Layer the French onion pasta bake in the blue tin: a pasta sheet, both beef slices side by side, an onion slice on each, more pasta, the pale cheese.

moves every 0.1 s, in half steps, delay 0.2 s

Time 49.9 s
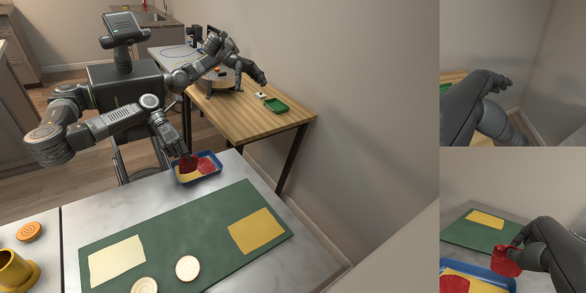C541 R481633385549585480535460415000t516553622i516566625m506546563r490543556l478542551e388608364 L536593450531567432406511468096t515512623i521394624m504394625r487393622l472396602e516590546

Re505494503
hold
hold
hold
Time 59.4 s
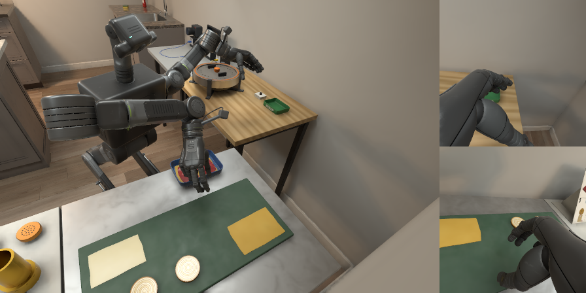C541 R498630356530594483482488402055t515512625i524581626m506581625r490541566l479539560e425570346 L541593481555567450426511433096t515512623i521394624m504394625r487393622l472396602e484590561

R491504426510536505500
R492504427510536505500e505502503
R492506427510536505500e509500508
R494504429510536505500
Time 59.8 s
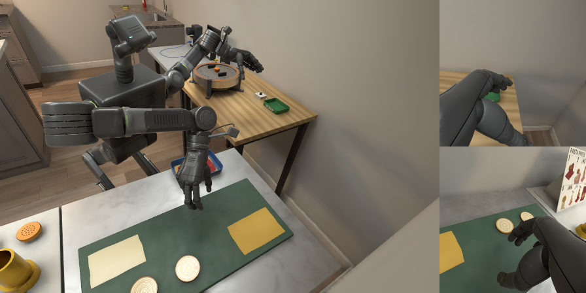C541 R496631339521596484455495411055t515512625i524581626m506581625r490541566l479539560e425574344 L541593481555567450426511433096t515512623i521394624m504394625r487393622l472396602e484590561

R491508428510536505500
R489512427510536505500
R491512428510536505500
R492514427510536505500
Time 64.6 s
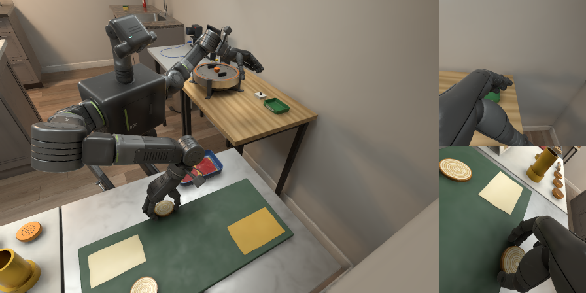C541 R466656346504600492413500451054t515512624i524581626m506581625r490541566l479539560e420582336 L541593481555567450426511433096t515512623i521394624m504394625r487393622l472396602e484590561

hold
R505498503t500495501i500505500m500506500
R509498508t500490501i500510500m500510500
R503498516t500491500
R491498521
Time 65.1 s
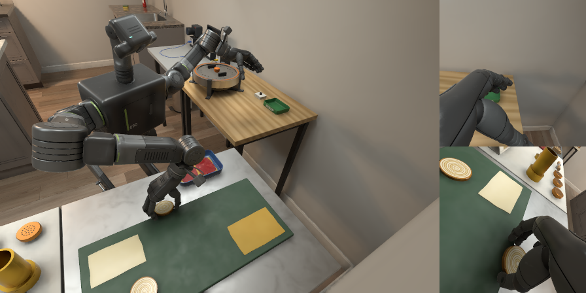C541 R467656347504600492413500451064t515507625i524586626m506587626r490541566l479539560e421582336 L541593481555567450426511433096t515512623i521394624m504394625r487393622l472396602e484590561

R484498522
R485500519
R491508514
R494514508
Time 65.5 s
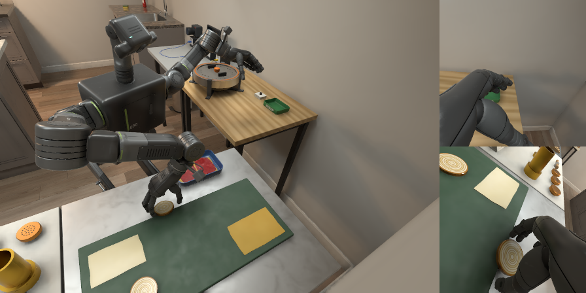C541 R466656350504600492413500451074t515502624i524591626m506591625r490541566l479539560e421582337 L541593481555567450426511433096t515512623i521394624m504394625r487393622l472396602e484590561

R497516503
R497512500
R499506498
hold
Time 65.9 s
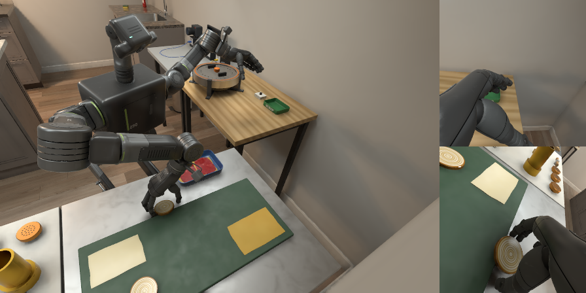C541 R465659352504600492413500451074t515502624i524591626m506591625r490541566l479539560e422583337 L541593481555567450426511433096t515512623i521394624m504394625r487393622l472396602e484590561

hold
Rt500504500i500499500m500497500
Rt500506500i500496500m500495500
Rt500506500
Rt500505500i500496500m500495500
Ri500496500m500496500
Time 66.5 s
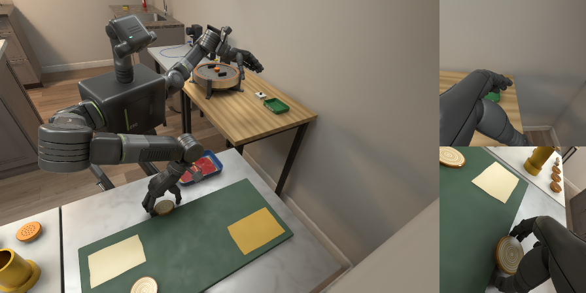C541 R465659352504600492413500451067t515507624i524588626m506588625r490541566l479539560e422583337 L541593481555567450426511433096t515512623i521394624m504394625r487393622l472396602e484590561

Rt500501500i500501500m500499500
Rt500504500i500499500m500499500r500500498l500500499
Rr500500497l500500498
Ri500499500m500498500l500500498
R497492500r500500498l500500498
R497484500
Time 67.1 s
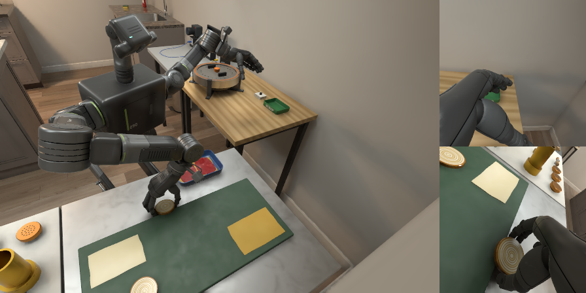C541 R465659352504600492413500451062t515510624i524586626m506587625r490541564l478539558e422583337 L541593481555567450426511433096t515512623i521394624m504394625r487393622l472396602e484590561

R500472503e498478510
R502464506500496500500e497462518
R506456513500488500500e501452528
R510452521500478500500
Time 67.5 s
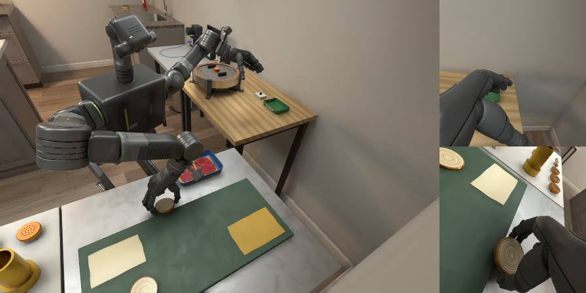C541 R465656352504600492413500451062t515510624i524586626m506586625r490541563l478539557e422581337 L541593481555567450426511433096t515512623i521394624m504394625r487393622l472396602e484590561

R518452532500470500500e506460532
R524456543500466500500e514454543
R530462553500464500500e521458548
R533472556500464500500e526474541
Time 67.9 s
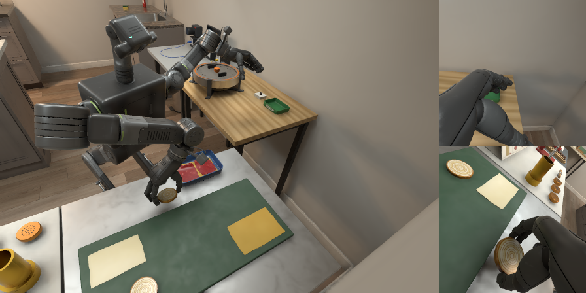C541 R468646358505600493423500436062t515510624i524586626m506586625r490541563l478539557e423570346 L541593481555567450426511433096t515512623i521394624m504394625r487393622l472396602e484590561

R537480561502462499500e530488538
R537486561502462499500e530490538
R537492563500462500500r500500499
R537494563500464500500
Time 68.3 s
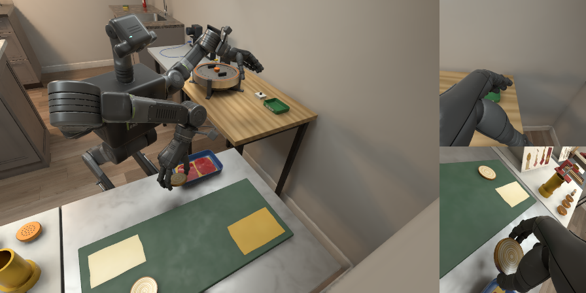C541 R475641369507600495440500420062t515510624i524586626m506586625r490541563l478539557e427566352 L541593481555567450426511433096t515512623i521394624m504394625r487393622l472396602e484590561

R537500563502462499500
R537504561502462499500
R536506559502464499500
R534508558499466498500
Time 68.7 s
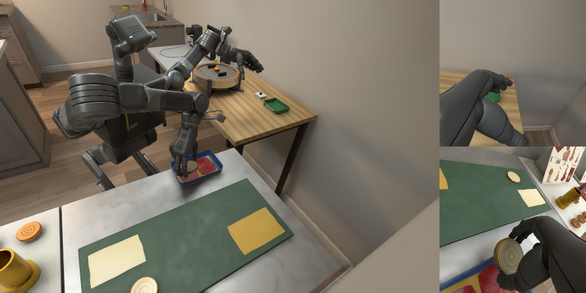C541 R484640384508600497467500406062t515510624i524586626m506586625r490540562l478539557e435566361 L541593481555567450426511433096t515512623i521394624m504394625r487393622l472396602e484590561

R529512552499472498500e532518528
R527514546502478499500e534532515
R523516536502488499500e535542507
R518514530e533542508
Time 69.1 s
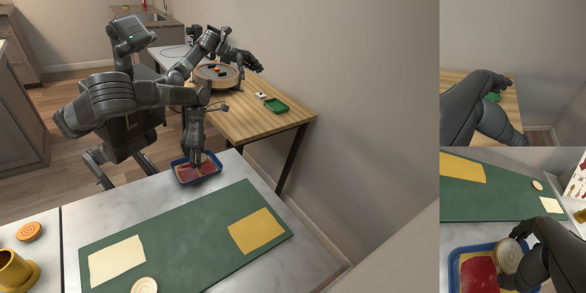C541 R491643396509600498489499401062t515510624i524586626m506586625r490540562l478539557e442570367 L541593481555567450426511433096t515512623i521394624m504394625r487393622l472396602e484590561

R511512519e527538506
R506508513e517528501
hold
hold
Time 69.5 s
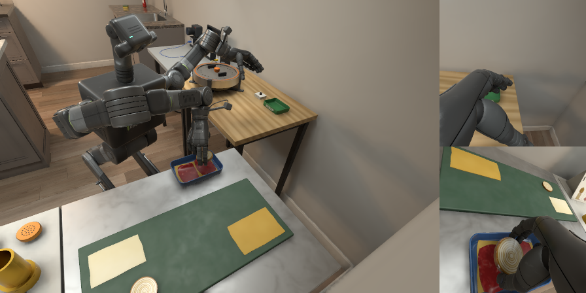C541 R495645401509600499492500400062t515510624i524586626m506586625r490540562l478539557e447576368 L541593481555567450426511433096t515512623i521394624m504394625r487393622l472396602e484590561

hold
hold
R497508500500498500500e506512498
R496518498e510526494
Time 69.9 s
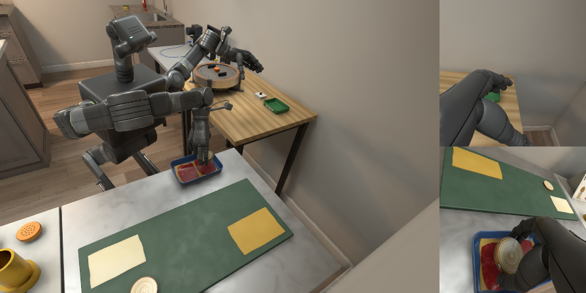C541 R495646402509600499492500400062t515510624i524586626m506586625r490540562l478539557e448578367 L541593481555567450426511433096t515512623i521394624m504394625r487393622l472396602e484590561

R496528498501498502500e516542491
R496534498e518546490
R497534500e516550491
R497530500e513538497
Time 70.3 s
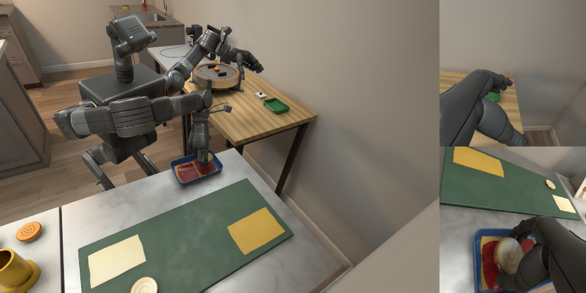C541 R495649402509600499493500400062t515510624i524586626m506586625r490540562l478539557e449583366 L541593481555567450426511433096t515512623i521394624m504394625r487393622l472396602e484590561

R499522498e508522501
R499512498e504510502
R497506500
hold
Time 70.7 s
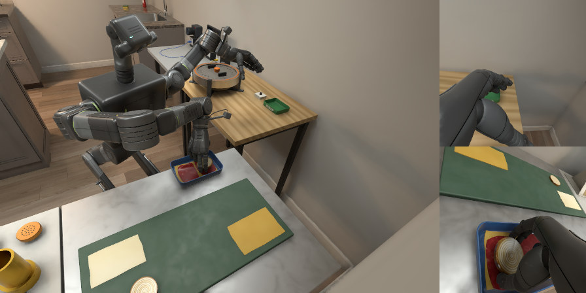C541 R495656402508600500494500400062t515510624i524586626m506586625r490540562l478539557e452591364 L541593481555567450426511433096t515512623i521394624m504394625r487393622l472396602e484590561

hold
hold
R499496498
Rt500501500i500500499m500499500r500500501
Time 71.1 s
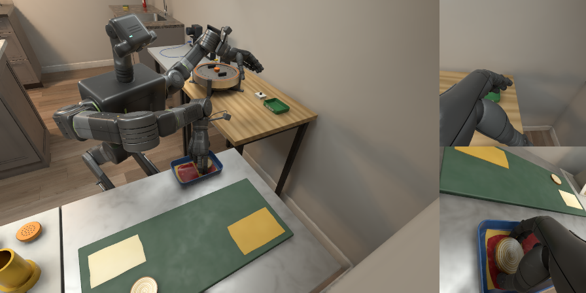C541 R495657402508600500494500400062t515510624i524586626m506586625r490540562l478539557e452591364 L541593481555567450426511433096t515512623i521394624m504394625r487393622l472396602e484589561

R499494498t500497500i500502500m500502500r500500502l501500502
R497490500t500494500i500504500m500504500
R497480500t500494500m500504500r500500502l500500502
R497468500r500500502
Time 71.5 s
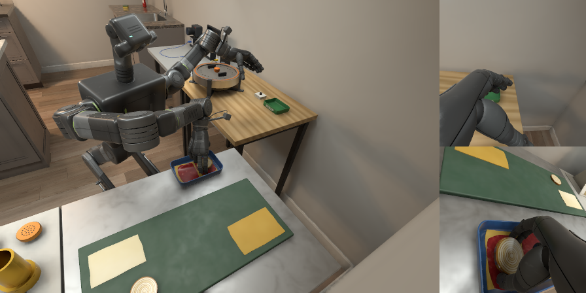C541 R495656402508600500494500400065t515508624i524588625m506587625r490540564l479539558e452590364 L541593481555567450426511433096t515512623i521394624m504394625r487393622l472396602e484589561

R499454498m500501500l500500501
R496448495
R493456477500506500500
R486468454500514500500e473470478
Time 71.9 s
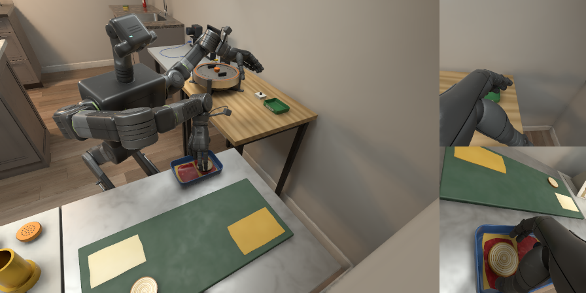C541 R495651402508600500494500400072t515503624i524590625m506590625r490540566l478539559e450588364 L541593481555567450426511433096t515512623i521394624m504394625r487393622l472396602e484589561

R482474428500520500500e456444477
R478472413500522500500e443426481
R477472403500524500500e444442475
R474474400500526500500e445456474
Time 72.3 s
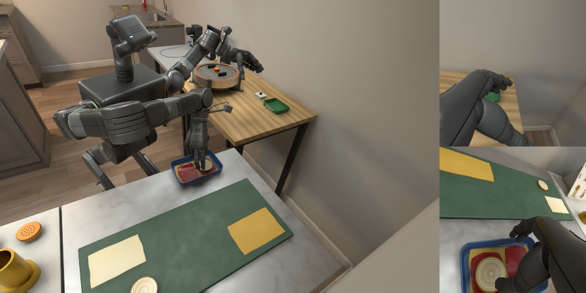C541 R493643393508600499485500401072t515503624i524590625m506590625r490540566l479539560e444580360 L541593481555567450426511433096t515512623i521394624m504394625r487393622l472396602e484590561

R474478398500528500500e448466474
R475480395499528498500e451478471
R476484396497528500500e453478477
R475486395498528501500e458484479
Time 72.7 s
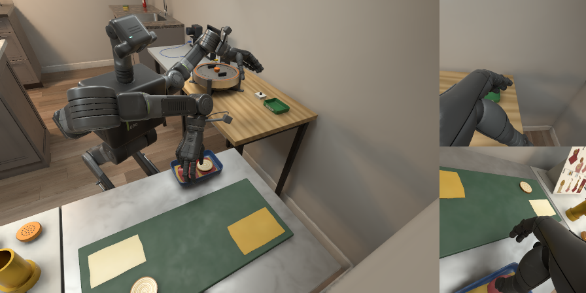C541 R488638370508600497465500406072t515503624i524590625m506590625r490540566l479539560e429568352 L541593481555567450426511433096t515512623i521394624m504394625r487393622l472396602e484590561

R475486395500528500500e462494475
R474488398500526500500e465508466
R475490395499526498500e468514467
R473494393500528500500e474516470
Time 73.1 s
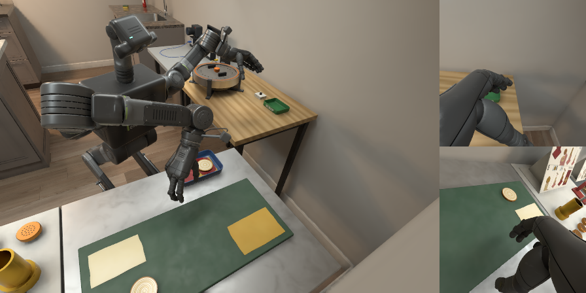C541 R483636351507600496449500414072t515503624i524590625m506590625r490540566l479539560e423567348 L541593481555567450426511433096t515512623i521394624m504394625r487393622l472396602e484590561

R475496395498528501500
R475496395497526500500
R475502395499526498500
R473504396500528500500
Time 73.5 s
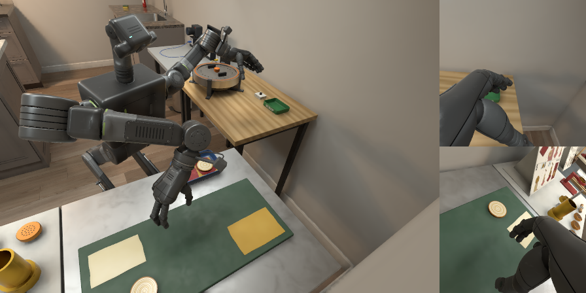C541 R478634329506600495433500426072t515503624i524590625m506590625r490540566l479539560e416570342 L541593481555567450426511433096t515512623i521394624m504394625r487393622l472396602e484590561

R475510395500528500500
R476514399497526500500
R475522405497520500500
R478526413499516498500
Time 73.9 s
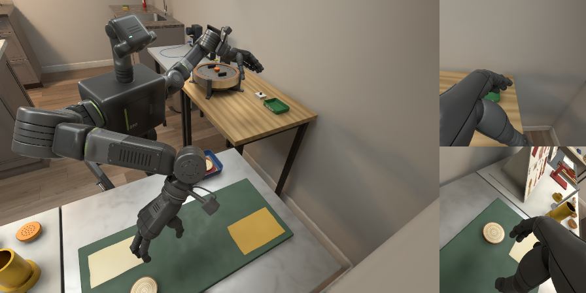C541 R473635307505600494420500441072t515503624i524590625m506590625r490540566l479539560e415575337 L541593481555567450426511433096t515512623i521394624m504394625r487393622l472396602e484590561

R482530431
R487530448
R491524468
R493516482
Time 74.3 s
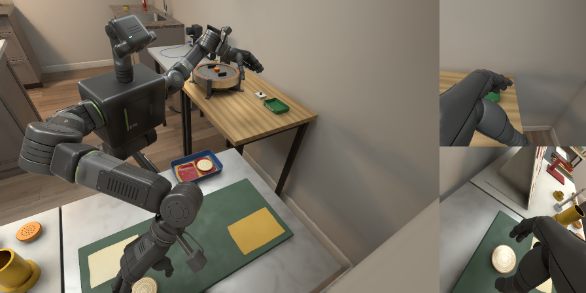C541 R469642287505600493413500450072t515503624i524590625m506590625r490540566l479539560e417584333 L541593481555567450426511433096t515512623i521394624m504394625r487393622l472396602e484590561

R496508493
hold
hold
hold
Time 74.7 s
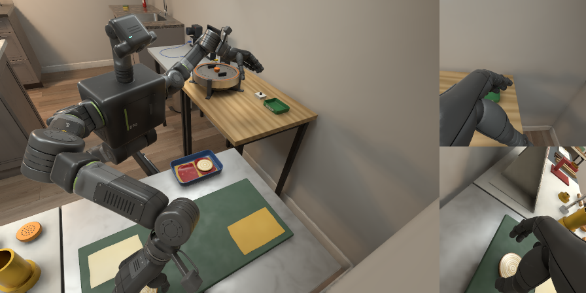C541 R468645284505600492413500450072t515503624i524590625m506590625r490540566l479539560e417586333 L541593481555567450426511433096t515512623i521394624m504394625r487393622l472396602e484590561

hold
hold
R498496501
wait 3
R494508500500502500500t500506500i500495500m500495500
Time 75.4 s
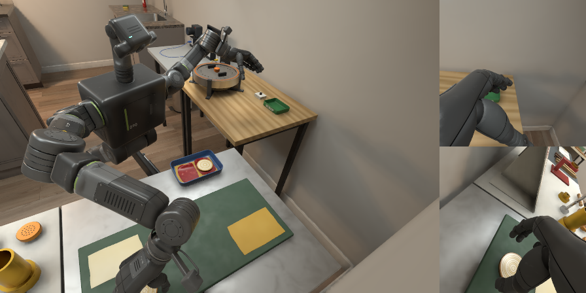C541 R468645284505600492413500450072t515503624i524590625m506590625r490540566l479539560e417586333 L541593481555567450426511433096t515512623i521394624m504394625r487393622l472396602e484590561

R492518499500502503500
R493528498t500506500i500495500m500495500
R496530498t500505500i500495500m500495500
R497530500t500505500i500498500m500497500
R497526503t501516499i499492500m500492499r500500498l500500498
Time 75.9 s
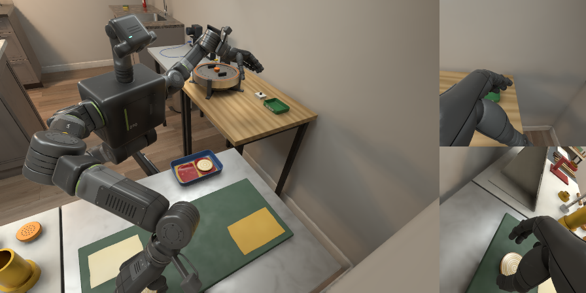C541 R468649284503600492413499451061t515509624i524585625m506585625r490540566l479539560e418588332 L541593481555567450426511433096t515512623i521394624m504394625r487393622l472396602e484590561

R495520504t500503500i500498500m500498500r499500500l501500500
R495514510t499497500r500500501e491512492
R498508525l500500501e488508492
R504502541i500501500m500501500e492500497
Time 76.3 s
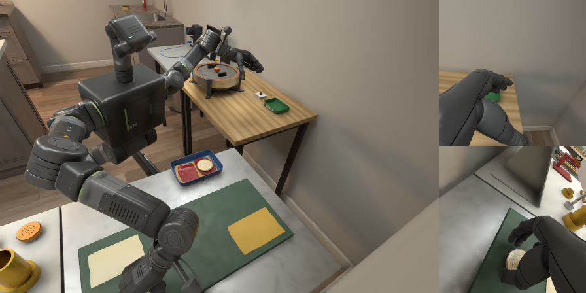C541 R467655284503600492413499451046t516518624i523579625m506580625r490540565l479539559e417591331 L541593481555567450426511433096t515512623i521394624m504394625r487393622l472396602e484590561

R517498562i500501500
R527496577
R535498592
R539498599e533484522
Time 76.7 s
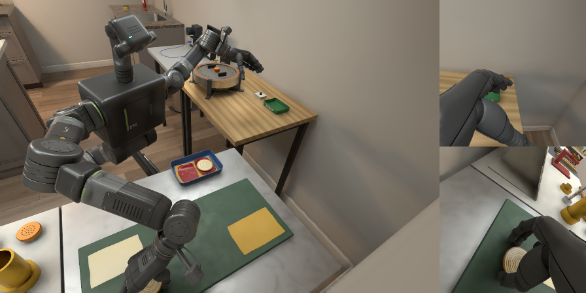C541 R469656292504600492413499451053t515513624i524581625m506581625r490540566l479539560e416590331 L541593481555567450426511433096t515512623i521394624m504394625r487393622l472396602e484590561

R532500586e533484522
R526498570e525488523
R520498557
R519498558
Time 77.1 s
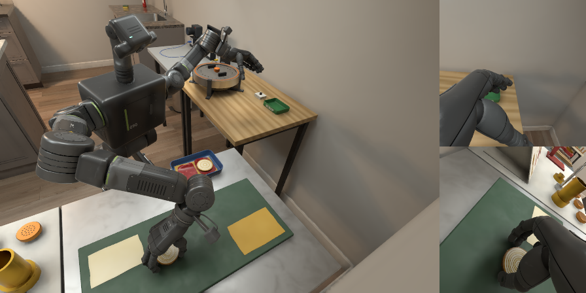C541 R477656313503600491413499451054t515513624i524581625m506581625r490540566l479539560e424587336 L541593481555567450426511433096t515512623i521394624m504394625r487393622l472396602e484590561

R524500577
R527500595
R505498591
R478498572
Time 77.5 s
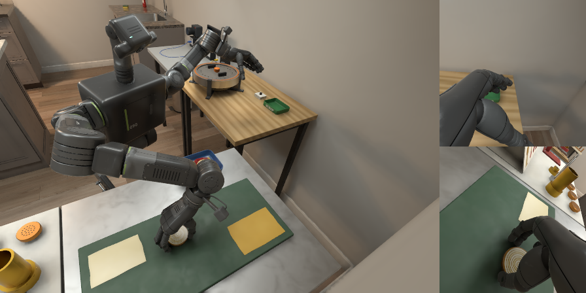C541 R482656327503600492413499451054t515513624i524581625m506581625r490540566l479539560e430587341 L541593481555567450426511433096t515512623i521394624m504394625r487393622l472396602e484590561

R465498554
R467498547e491482502
R476498537e493488501
R484498527e498490504
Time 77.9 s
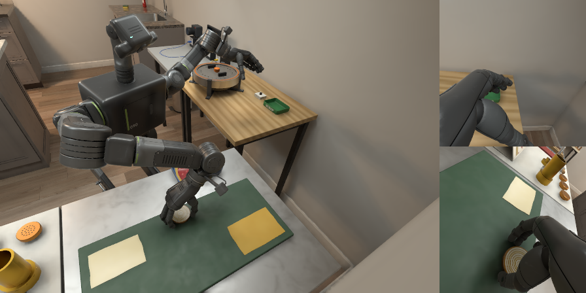C541 R479656342504600492413499451054t515512624i524581625m506581625r490540566l479539560e429584341 L541593481555567450426511433096t515512623i521394624m504394625r487393622l472396602e484590561

R486500523e496498498
R486500520e496498498
R488498516e496498498
R491498511e500494503
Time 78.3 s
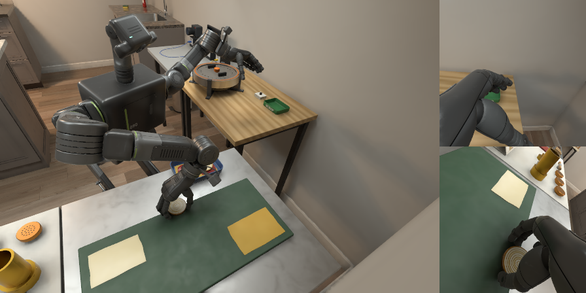C541 R476656348504600492413499451054t515512624i524581625m506581625r490540566l479539560e428583341 L541593481555567450426511433096t515512623i521394624m504394625r487393622l472396602e484590561

R495498507
R497498503
hold
hold
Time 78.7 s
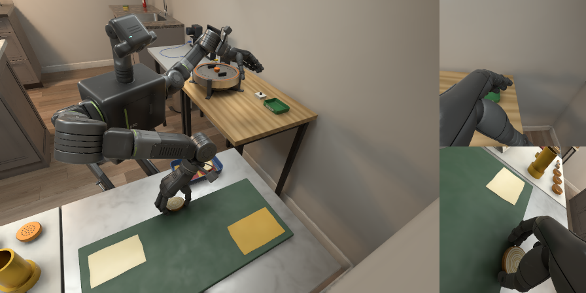C541 R475656350504600492413499451054t515512624i524581625m506581625r490540566l479539560e428582342 L541593481555567450426511433096t515512623i521394624m504394625r487393622l472396602e484590561

hold
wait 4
R501498502502500499500t500495500i500505500m500505500
R505496506500500497500t500490500i500510500m500510500
R499496514
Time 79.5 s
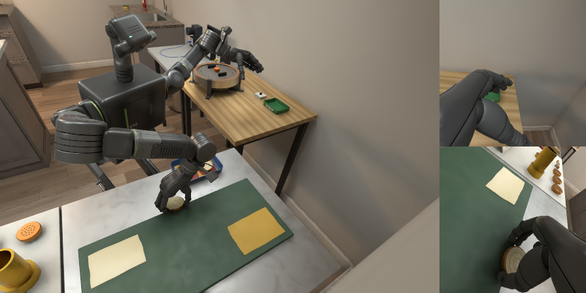C541 R475656350503600492413499451054t515512624i524581625m506581625r490540566l479539560e428582341 L541593481555567450426511433096t515512623i521394624m504394625r487393622l472396602e484590561

R491496521
R486498523
R486502520
R488508513
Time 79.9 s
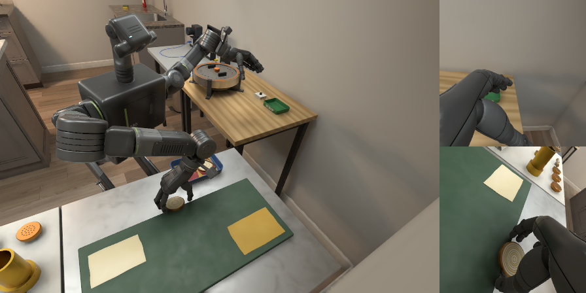C541 R474655354505600492413500451073t515503624i524591625m506591625r490540566l479539560e429581342 L541593481555567450426511433096t515512623i521394624m504394625r487393622l472396602e484590561

R492512507
R497514503
R497512500
R499508498
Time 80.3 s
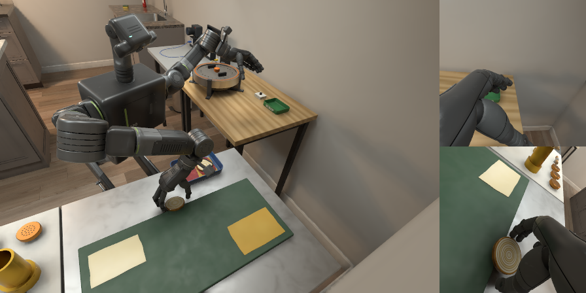C541 R473657356505600492413500451073t515503624i524591625m506591625r490540566l479539560e429582342 L541593481555567450426511433096t515512623i521394624m504394625r487393622l472396602e484590561

hold
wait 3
Rt500504500i500498500m500497500
Rt500506500i500495500m500495500
Rt500506500
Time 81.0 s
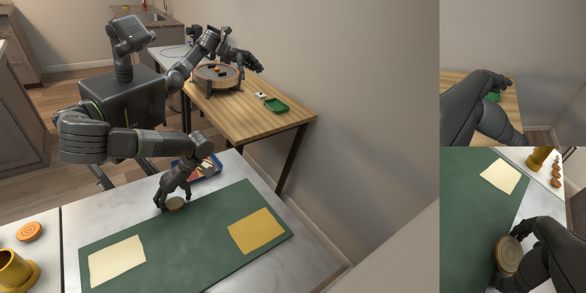C541 R473659356504600492413500451073t515503624i524591625m506591625r490540566l479539560e430583342 L541593481555567450426511433096t515512623i521394624m504394625r487393622l472396602e484590561

Rt500505500i500495500m500495500
Rt500502500i500499500m500499500
Rt500503500i500499500m500499500r500500498l500500499
Ri500499500m500499500r500500497l500500498
Rm500498500
